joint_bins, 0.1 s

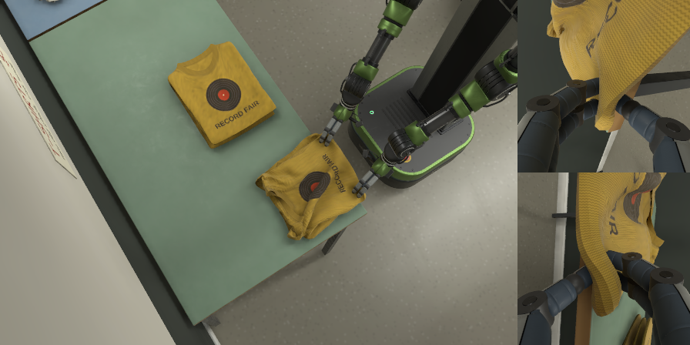R joints -25 11 46 -2 -32 3, 583 7 820, 83 36 -42, 39 16 91, 6, tips 0 -13 144, 12 8 147, -12 12 147. L joints -5 4 56 -12 -37 25, 594 227 824, 89 19 -42, -41 -10 -91, 4, tips 0 13 147, 12 -8 148, -12 -9 147. Torso joints 815. Base. Camera 1145 485 2715, -15 -26 -96, -84 54 -1

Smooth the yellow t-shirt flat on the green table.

128 125 136 128 123 128 0 128 128 128 128 128 128 128 128 128 128 125 135 129 124 127 0 128 131 130 128 125 130 128 125 130 128 128 128 128
